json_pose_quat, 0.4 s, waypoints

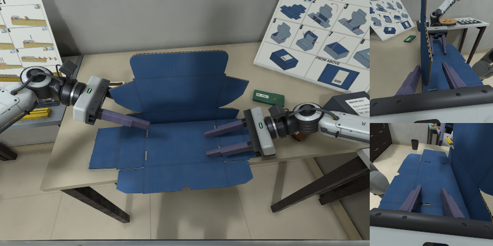R 414 -76 819, 0 88 -48, 100 1 0, 56. L 463 108 897, -4 -91 -42, -99 -1 10, 63. Base. Head 0 54. Camera 142 0 1297, 59 0 -81, 0 -100 0
{"right": {"position": [0.414, -0.076, 0.819], "rotation": [0.362, -0.606, -0.610, -0.360], "gripper": 0.056}, "left": {"position": [0.463, 0.108, 0.897], "rotation": [0.408, 0.617, -0.574, 0.350], "gripper": 0.063}, "base": [0.000, 0.000, 0.000], "head": [-0.001, 0.941]}

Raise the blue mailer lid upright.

{"right": {"position": [0.412, -0.078, 0.808], "rotation": [0.353, -0.611, -0.615, -0.351]}, "left": {"position": [0.443, 0.108, 0.874], "rotation": [0.339, 0.576, -0.619, 0.412], "gripper": 0.054}, "head": [-0.006, 0.941]}
